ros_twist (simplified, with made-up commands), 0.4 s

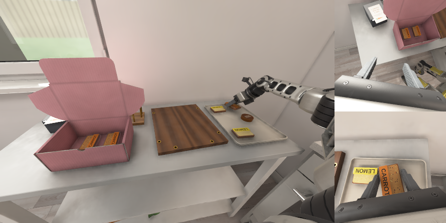R 497 -674 897, 61 -1 -80, -2 -100 0, 57. L 453 354 1112, 36 -35 -87, -70 -72 0, 70. Base. Head -26 32. Camera 120 -39 1227, 76 -37 -53, -44 -90 0

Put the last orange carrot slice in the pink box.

right_twist: {linear: {x: 0.107, y: 0.180, z: 0.047}, angular: {x: -0.01, y: 0.34, z: -0.07}}
right_gripper: {position: 0.055}
left_twist: {linear: {x: 0.000, y: 0.000, z: 0.000}, angular: {x: 0.00, y: 0.00, z: 0.00}}
left_gripper: {position: 0.070}
cmd_vel: {linear: {x: 0.000, y: 0.000}, angular: {z: 0.000}}
head: {pan: 0.00, tilt: 0.00}
